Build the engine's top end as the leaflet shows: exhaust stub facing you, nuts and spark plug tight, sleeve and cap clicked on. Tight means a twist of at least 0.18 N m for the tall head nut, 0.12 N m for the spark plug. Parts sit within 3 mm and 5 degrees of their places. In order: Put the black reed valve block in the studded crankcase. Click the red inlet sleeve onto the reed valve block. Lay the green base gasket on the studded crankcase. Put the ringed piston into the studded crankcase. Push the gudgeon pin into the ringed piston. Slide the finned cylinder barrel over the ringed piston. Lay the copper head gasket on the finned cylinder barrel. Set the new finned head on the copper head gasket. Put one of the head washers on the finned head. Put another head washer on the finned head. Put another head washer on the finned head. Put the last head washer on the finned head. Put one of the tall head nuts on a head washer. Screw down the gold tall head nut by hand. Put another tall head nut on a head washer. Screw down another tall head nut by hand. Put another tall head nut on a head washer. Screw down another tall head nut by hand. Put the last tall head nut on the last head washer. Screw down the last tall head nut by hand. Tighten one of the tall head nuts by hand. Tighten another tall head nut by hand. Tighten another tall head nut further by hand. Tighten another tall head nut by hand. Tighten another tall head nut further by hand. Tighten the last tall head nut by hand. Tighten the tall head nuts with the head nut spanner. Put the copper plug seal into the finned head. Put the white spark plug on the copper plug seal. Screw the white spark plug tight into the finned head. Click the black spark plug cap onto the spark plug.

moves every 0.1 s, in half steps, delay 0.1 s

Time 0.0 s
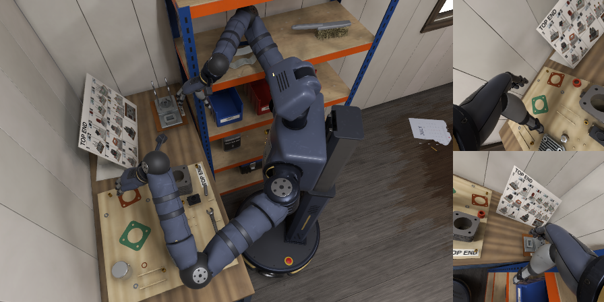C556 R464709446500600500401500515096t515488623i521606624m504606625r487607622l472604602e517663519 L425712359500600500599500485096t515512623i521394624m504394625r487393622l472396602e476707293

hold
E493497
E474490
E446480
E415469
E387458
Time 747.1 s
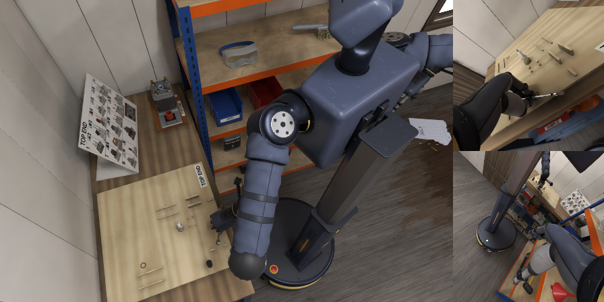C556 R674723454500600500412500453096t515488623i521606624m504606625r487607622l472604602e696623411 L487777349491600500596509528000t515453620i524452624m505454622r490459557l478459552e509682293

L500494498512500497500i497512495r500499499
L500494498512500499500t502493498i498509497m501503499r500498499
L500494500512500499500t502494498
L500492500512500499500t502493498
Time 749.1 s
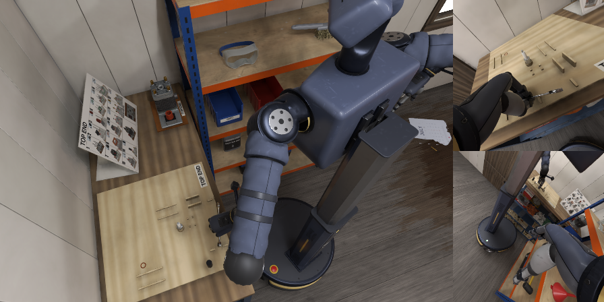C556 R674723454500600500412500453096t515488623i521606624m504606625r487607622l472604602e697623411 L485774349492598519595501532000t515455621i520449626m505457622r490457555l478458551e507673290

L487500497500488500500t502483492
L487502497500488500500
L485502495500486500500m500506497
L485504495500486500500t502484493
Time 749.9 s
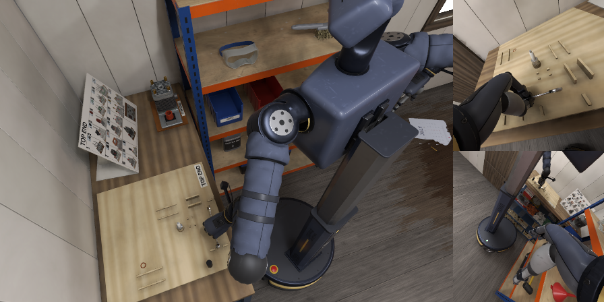C556 R674723454500600500412500453096t515488623i521606624m504606625r487607622l472604602e697623411 L479776347488598517587501550000t515455622i520449626m505457622r490457555l478458551e509677291

L493508497500494500500
L496506499500496500500
hold
L500504500t500483492
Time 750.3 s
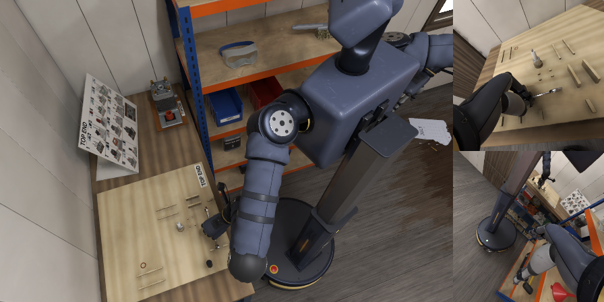C556 R674723454500600500412500453096t515488623i521606624m504606625r487607622l472604602e697623411 L478778346488598517584501554000t515455622i520449626m505458622r490457555l478458551e509679292

hold
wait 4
L500500500
Lt499483492
hold
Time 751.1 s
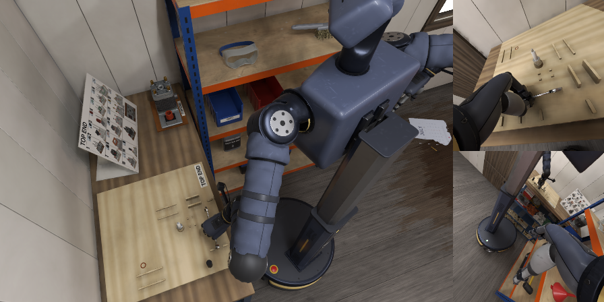C556 R674723454500600500412500453096t515488623i521606624m504606625r487607622l472604602e697623411 L478778346488598517584501554000t515455622i520449626m505458622r490457555l478458551e509679292

hold
L500500500
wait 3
Lt499488495i500513495m500504498
L500502500t500497499i500503499m500501499
L500504500t500501500i499499500m500499500
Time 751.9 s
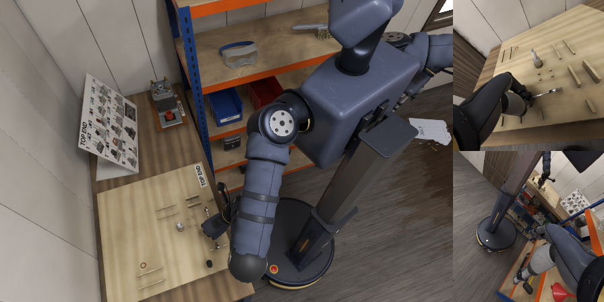C556 R674723454500600500412500453096t515488623i521606624m504606625r487607622l472604602e697623411 L478778346488598517584501554000t516455622i521450626m506458622r490457555l478458551e509679292

Lt499502500i497497500m500498500
Lt499503500i499497500m500496501
Lt499505500i498494500m500493501
Lt499508501i500490499m500487502r500501502l500501501
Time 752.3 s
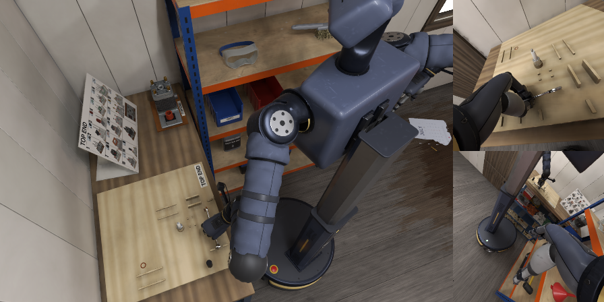C556 R674723454500600500412500453096t515488623i521606624m504606625r487607622l472604602e697623411 L478778346488598517584501554000t516457622i520448626m505457621r490457555l478458551e510679292

Lt499509502i502487498m501487503r500502506l501502505
Lt499506502i504486498m501491503r500502504l500502504
Lt500503502i504493500m501493504r500502506l501501506
Lt500496500i501504500m500498502r500501505
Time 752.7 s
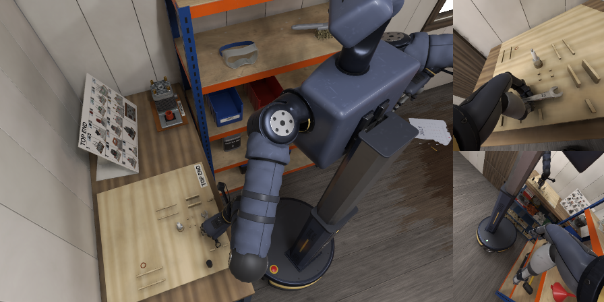C556 R675723454500600500412500453096t515488623i521606624m504606625r487607622l472604602e697623411 L478778347487598517584502554006t515464623i521439624m506447622r490458559l478460554e510679292

Lt501486495i499512498m500503499r500500502l501500501
Lt502479491i498515496m499507497r500500497l500500498
Lt502484493i499510497r500500497
Lt501490496m500505498r500500497l501500498
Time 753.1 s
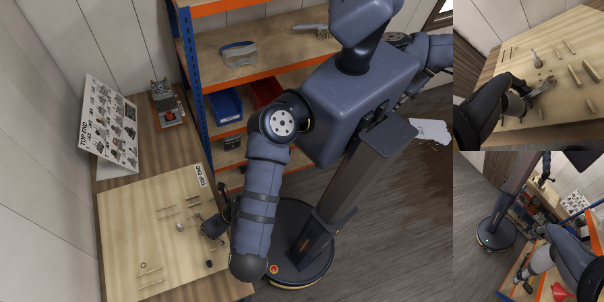C556 R674723454500600500412500453096t515488623i521606624m504606625r487607622l472604602e697623411 L478778346488598517584502554000t516454620i523444623m506448622r490459563l479460557e510679292

Lt501493497m500504499r500500497l501499498
Lt500496499i499504500m500503500l501499498
Lt499500500i499502500m500501501r500499497l500500498
Lt499502501i500501500m500500501l500500498
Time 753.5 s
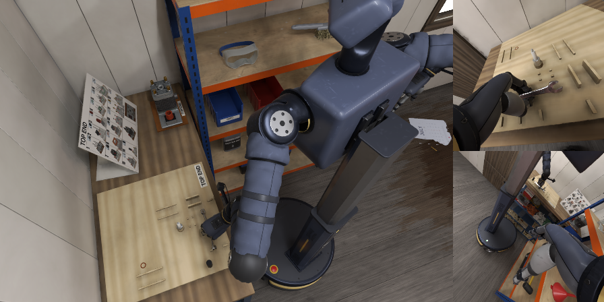C556 R674723454500600500412500453096t515488623i521606624m504606625r487607622l472604602e697623411 L478778346487598517584502554000t517453620i523446623m505449622r490460559l479460554e510679292

Lt499503501m501499501
Lt499504502i500499501m501498502r499499499l500499499
Lt499505502m500497502r500499501l500499500
Lt499505502i500499501r500500502l500500502
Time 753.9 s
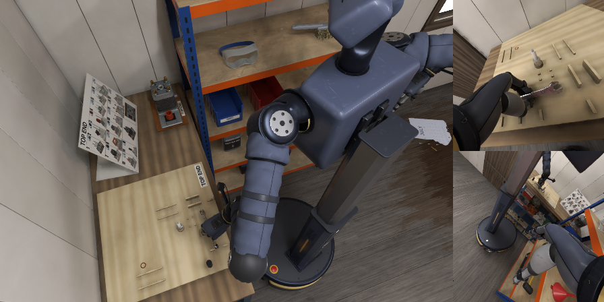C556 R674723454500600500412500453096t515488623i521606624m504606625r487607622l472604602e697623411 L478778346488598516584502554000t516456622i523445624m506450622r490459557l479459552e510679292

Lt499504501i500498500m500493502r500500503
Lr500501503l501501503
Lt499504501m501493503r500501503l501501503
Lr500501503
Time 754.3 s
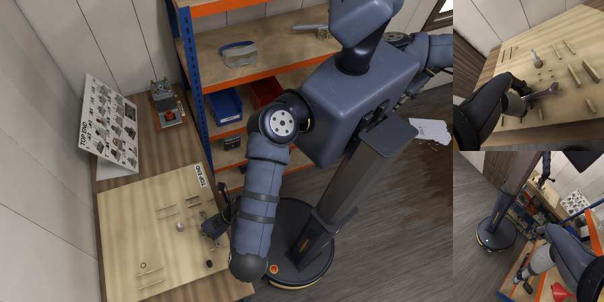C556 R674723454500600500412500453096t515488623i521606624m504606625r487607622l472604602e697623411 L478778346488598517584501554000t516460623i523443625m506447622r490459560l478460555e510679292

Ll500500502
Li501500500r500500502l500500501
L498502500t500506501i501497500m500492502l500500501
Lt500510501i500493500m500488502r500500502l500500501
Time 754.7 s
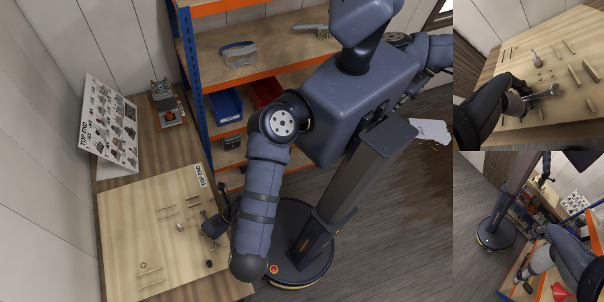C556 R675723454500600500412500453096t515488623i521606624m504606625r487607622l472604602e697623411 L478778346488598517584501554002t516461623i523442625m506446623r490460563l479460557e510679292

Lt500512501i500491500m500487502r500500502l500500502
Lt500511501m500489503r500500502
Lt499509501m500491503
Lt499507500l500501500
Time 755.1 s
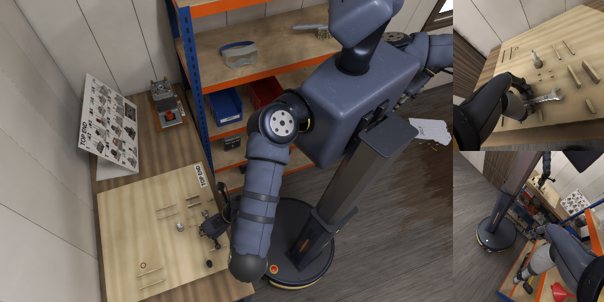C556 R674723454500600500412500453096t515488623i521606624m504606625r487607622l472604602e697623411 L478777346488598517584501554019t516469624i524434625m506437623r490460565l478460559e509679292

Lt499505500m501492502
L500504498m501492502
Lm501492503
Lt501493499i499502500m500501501r500500499
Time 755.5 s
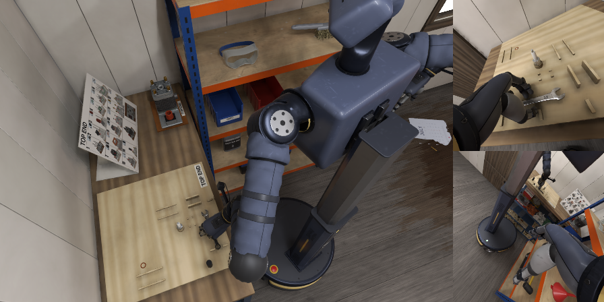C556 R675723454500600500412500453096t515488623i521606624m504606625r487607622l472604602e697623411 L478777347488598517584502554029t515477624i524432625m507433624r490460566l478461559e510679292

Lt501482496i499507498m499507498r500500497l501499498
Lt502474492i499511497m499511496l501499497
Lt499505501i501497501m500498501r500500501l500500501
Lt499515504i501493502m500492503l500500502
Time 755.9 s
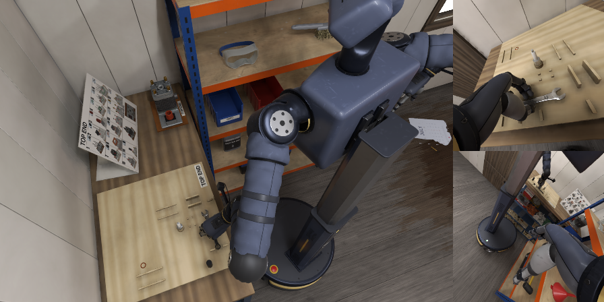C556 R674723454500600500412500453096t515488623i521606624m504606625r487607622l472604602e697623411 L478778346488598517584501554007t516461620i523439623m506439622r490460564l479461557e510679292

Lt499519505m500491504
Lt500507502m500491504
L500500498t500504501
L498496499m501492503
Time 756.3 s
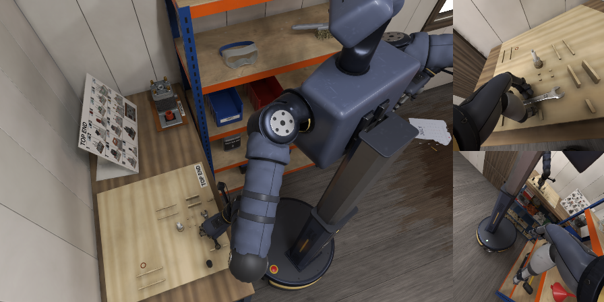C556 R675723454500600500412500453096t515488623i521606624m504606625r487607622l472604602e697623411 L478777346488598517584501554026t515475625i524433625m506435624r490460566l479461559e510679292

L498490499t500499500
L498482500
L500472500498502499500t500498499m500503499
L500464500495506497500m500504498
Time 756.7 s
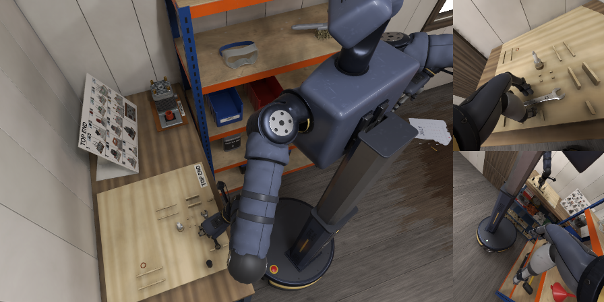C556 R674723454500600500412500453096t515488623i521606624m504606625r487607622l472604602e697623411 L478775346488598517584501554031t515476625i524432625m507427627r490460566l479461559e509677291

L499454502491510496500m500504498e466466494
L499448502487514495500e454462498
L497444503484516493500e451458501
L497444505484516491500e436452509
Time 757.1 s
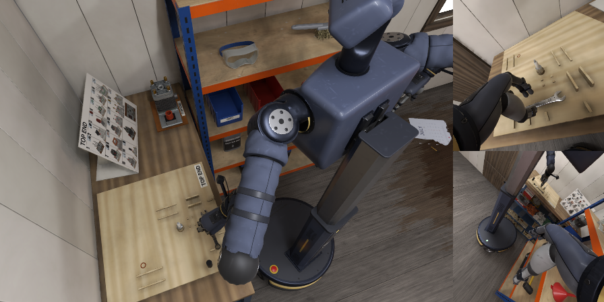C556 R675723454500600500412500453096t515488623i521606624m504606625r487607622l472604602e696623411 L478765346492599511588502548027t515474624i524432625m507432625r490460566l479461559e502670290

L499452504486514491500e395446535
L499462502488512494500e385448551
L498480500491506498500e428470535
hold
